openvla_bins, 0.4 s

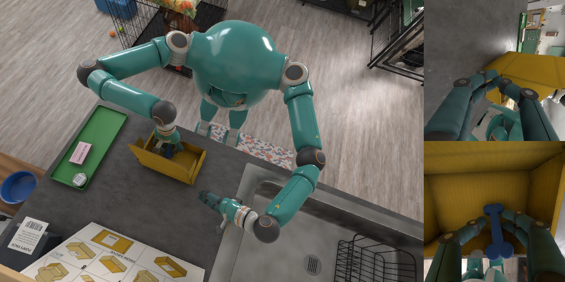R -166 30 833, -12 48 87, -93 -36 8, 27, tips 0 -23 146, 12 21 147, -12 22 147. L -28 184 727, -75 -23 62, -38 -61 -69, 0, tips 0 5 144, 12 -3 146, -12 -3 146. Base. Camera 829, 8 -39 -92

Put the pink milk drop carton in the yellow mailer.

128 91 91 130 129 128 56 128 128 128 128 128 128 128 128 128 128 128 128 128 128 128 0 128 128 128 128 128 128 128 128 128 128 128 128
